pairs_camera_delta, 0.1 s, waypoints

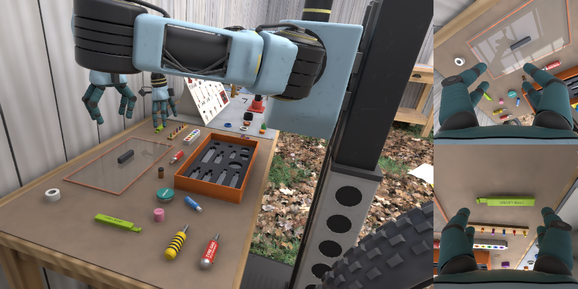R -207 -104 1077, 10 92 39, 18 -40 90, 112, tips 19 -66 131, 19 66 131, -19 66 131, -19 -66 131. L -280 -81 706, -8 90 43, 71 -25 65, 58, tips 19 36 131, 19 -38 132, -19 -38 131, -19 39 131. Base. Camera 422, 8 -90 -42

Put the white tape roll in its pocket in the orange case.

R: position x=-4 y=+6 z=+3 rotation rx=+0.1 ry=-1.1 rz=+0.2 thumb thumb_x=+0 thumb_y=+0 thumb_z=+0 index index_x=+0 index_y=+0 index_z=+0 middle middle_x=+0 middle_y=+0 middle_z=+0 ring ring_x=+0 ring_y=+0 ring_z=+0 | L: position x=-50 y=+80 z=-33 rotation rx=-1.8 ry=+15.7 rz=+7.6 grip=-21 thumb thumb_x=+0 thumb_y=-12 thumb_z=+0 index index_x=+0 index_y=+12 index_z=+0 middle middle_x=+0 middle_y=+12 middle_z=+0 ring ring_x=+0 ring_y=-12 ring_z=+0 | base forward=+0 left=+0 turn_left=+0.0
